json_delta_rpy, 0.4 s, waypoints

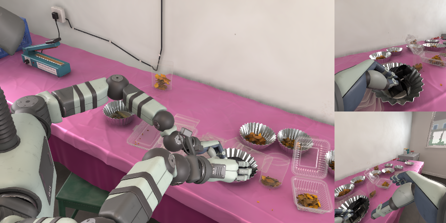R 601 -89 238, 46 65 -61, 86 -50 11, 81, tips 13 -10 103, 18 88 104, 3 89 105, -11 90 102. L 674 83 60, 54 -49 -68, -76 -64 -14, 0, tips 13 -33 105, 19 -43 106, 3 -40 105, -10 -38 102. Camera 308 -646 843, 18 79 -59, 98 -21 1

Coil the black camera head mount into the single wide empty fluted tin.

{"right": {"position": {"x": 0.1, "y": 0.1, "z": -0.1}, "thumb": {"thumb_x": 0.1, "thumb_y": -0.3, "thumb_z": 0.1}, "index": {"index_x": -0.1, "index_y": 0.7, "index_z": 0.0}, "middle": {"middle_x": 0.1, "middle_y": 0.2, "middle_z": 0.0}, "ring": {"ring_x": 0.1, "ring_y": -0.4, "ring_z": 0.0}}, "left": {"position": {"x": -0.2, "y": 0.0, "z": -6.2}, "thumb": {"thumb_x": 1.0, "thumb_y": -3.0, "thumb_z": -3.0}, "index": {"index_x": -1.0, "index_y": -3.1, "index_z": -1.0}, "middle": {"middle_x": 0.0, "middle_y": -11.0, "middle_z": 0.0}, "ring": {"ring_x": -1.0, "ring_y": -13.0, "ring_z": 1.0}}}
